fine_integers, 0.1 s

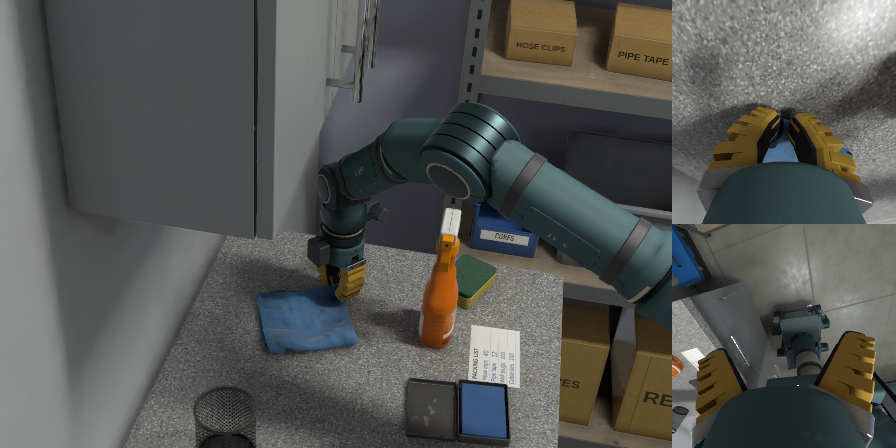R 459 75 248, 0 0 -100, 0 -100 0, 87. L 309 719 27, 0 0 -100, -58 -82 0, 11. Camera -905 384 1058, 78 22 -59, 31 -95 5
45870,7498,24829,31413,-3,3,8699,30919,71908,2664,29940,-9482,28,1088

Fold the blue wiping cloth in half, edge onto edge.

45870,7491,24829,31415,-2,5,8699,31103,71840,4264,29926,-9503,30,920
